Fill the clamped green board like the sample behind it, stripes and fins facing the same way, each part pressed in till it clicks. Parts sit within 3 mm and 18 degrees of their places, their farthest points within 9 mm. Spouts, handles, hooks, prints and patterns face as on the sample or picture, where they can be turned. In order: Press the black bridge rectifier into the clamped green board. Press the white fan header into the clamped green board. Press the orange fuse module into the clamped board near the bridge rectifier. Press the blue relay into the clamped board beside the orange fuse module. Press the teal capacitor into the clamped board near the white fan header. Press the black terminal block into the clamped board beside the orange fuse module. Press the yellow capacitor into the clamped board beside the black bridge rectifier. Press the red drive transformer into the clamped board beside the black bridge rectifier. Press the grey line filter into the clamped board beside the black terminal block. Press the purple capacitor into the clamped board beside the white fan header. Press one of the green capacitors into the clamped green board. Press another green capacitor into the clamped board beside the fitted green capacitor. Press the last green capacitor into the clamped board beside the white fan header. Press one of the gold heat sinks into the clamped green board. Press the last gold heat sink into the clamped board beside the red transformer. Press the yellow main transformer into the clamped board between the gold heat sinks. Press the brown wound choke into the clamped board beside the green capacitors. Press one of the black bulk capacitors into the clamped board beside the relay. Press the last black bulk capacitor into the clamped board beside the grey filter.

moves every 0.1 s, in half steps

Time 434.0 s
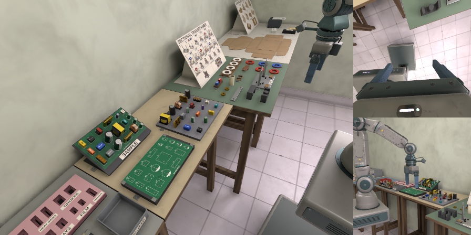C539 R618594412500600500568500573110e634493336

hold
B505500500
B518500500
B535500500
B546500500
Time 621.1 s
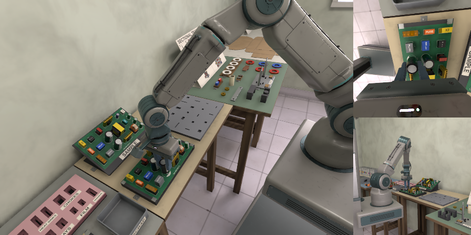C539 R479635351500600499414500551028e546523374

hold
R503504500
R503508500
R503512500
R501512502
R501514502
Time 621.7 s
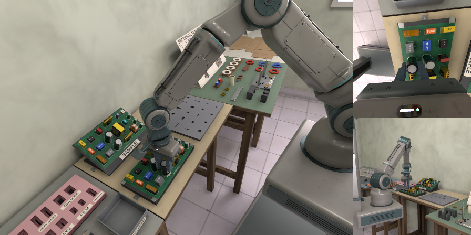C539 R479637351500600499414500551028e545524374

R500516500
R500518500
R500522500
R500526500
R500528500
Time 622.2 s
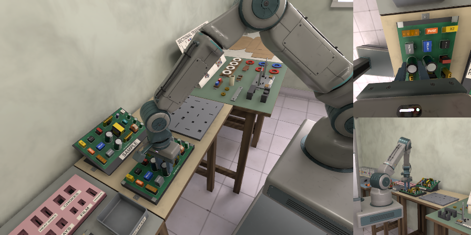C539 R479639351500600499414500551028e544525374

R500530500
hold
hold
R500518500
R500506500
R501500502
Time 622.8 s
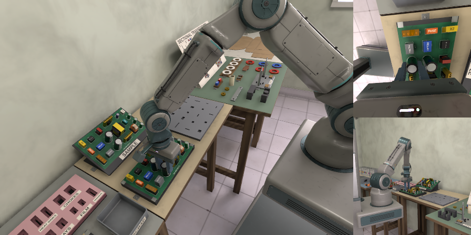C539 R479639351500600499414500551028e544525374

R501496502
R500494500
hold
hold
R500494500500500500510
R500494500500500500507
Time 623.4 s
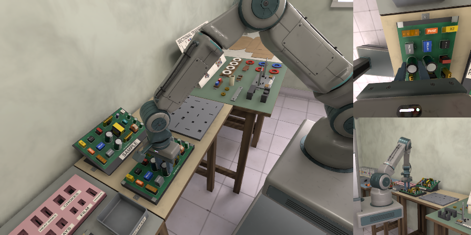C539 R479639351500600499414500551038e544524374

hold
hold
R501498502
R503492500
R502482499
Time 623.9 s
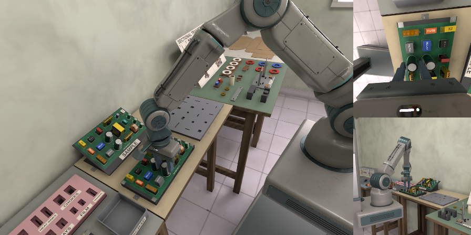C539 R479638351500600499414500551035e545524374

R500470500
R501456502
R501446502
R507438499e529476505
R513434497
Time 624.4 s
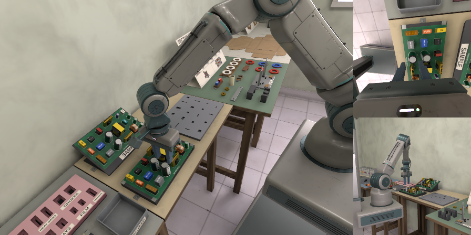C539 R480624351500600499414500551035e550519374

R527432499
R539430497
R547434498
R552440497
R556450496499500498540
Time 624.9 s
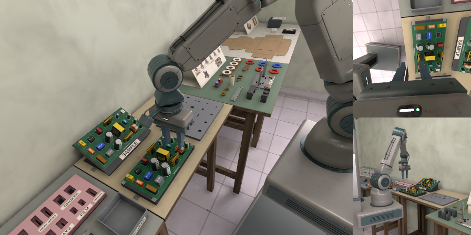C539 R491607351499600499414500551035e565508372

R556460496499500498540
R552472497500500500540
R544484498502500499536
R536494497
R524498498
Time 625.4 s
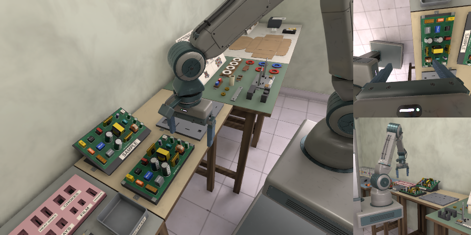C539 R503602350500600500414500551110e578501368

R514500499
R506500501
hold
hold
hold
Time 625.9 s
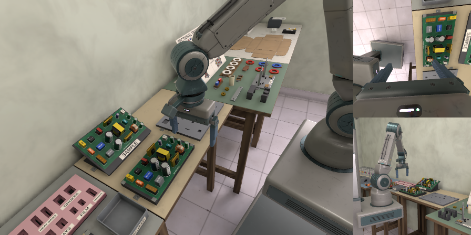C539 R504602350500600500414500551110e579500367

hold
hold
hold
hold
hold
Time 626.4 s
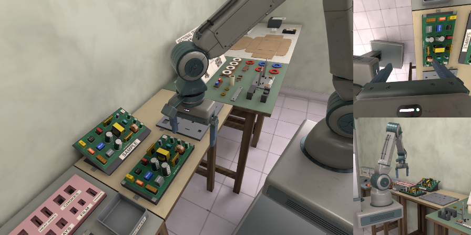C539 R504602350500600500414500551110e579500367

done
